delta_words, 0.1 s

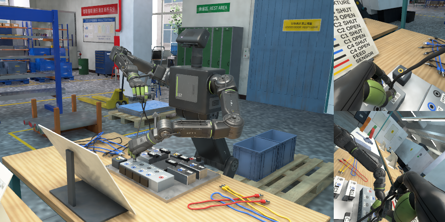R -99 296 1418, 17 91 -38, 34 -42 -84, 3, tips 17 33 106, 18 59 108, 7 44 68, -10 41 60, -22 40 55. L -131 514 1320, -15 83 54, 97 1 26, 0, tips 15 -37 123, 16 -56 125, 6 -44 69, -10 -40 61, -21 -40 54. Base. Camera 612, 1 23 97, 100 -3 0

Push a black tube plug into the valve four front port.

R left 4 up 18 away 8 tipaway 0 open 9t500494500i499508500m500498504r500499505l501499504 L right 1 up 1 tipaway 0 open 19t499515501i498485500m500499502r500500504l499500502 B500500500
